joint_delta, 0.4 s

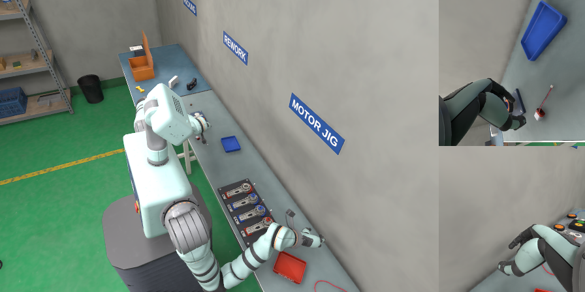R joints 10 13 14 130 32 -91 101, 493 -326 161, 67 41 -62, 51 -86 0, 18, tips 13 18 104, 13 61 105, 6 37 62. L joints 7 77 -23 131 59 -120 100, 348 460 81, -22 52 -82, -92 -39 0, 20, tips 12 -17 104, 12 -62 105, 5 -37 62. Torso joints 252. Base. Camera -23 -620 1080, 29 65 -70, 91 -41 0

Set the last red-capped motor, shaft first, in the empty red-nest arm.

R500500500500500500500499t500500500i500500500m500501499 L483486475474434546485501t500500500m500500500 B500500500
